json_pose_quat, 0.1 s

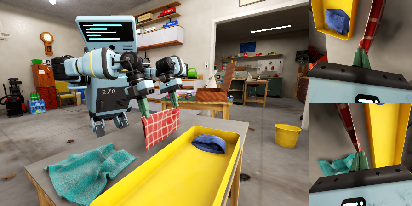R 695 -82 157, 28 11 -95, 89 34 30, 2. L 610 139 158, 29 10 -95, -89 -34 -31, 2. Base. Camera 1165 -348 302, -83 54 -18, 55 84 -2
{"right": {"position": [0.695, -0.082, 0.157], "rotation": [0.084, 0.560, 0.815, 0.124], "gripper": 0.002}, "left": {"position": [0.610, 0.139, 0.158], "rotation": [0.127, -0.813, 0.561, -0.091], "gripper": 0.002}, "base": [0.000, 0.000, 0.000]}

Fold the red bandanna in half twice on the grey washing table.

{"right": {"position": [0.715, -0.078, 0.153], "rotation": [0.134, 0.550, 0.801, 0.193], "gripper": 0.003}, "left": {"position": [0.631, 0.147, 0.153], "rotation": [0.195, -0.799, 0.552, -0.137], "gripper": 0.003}}
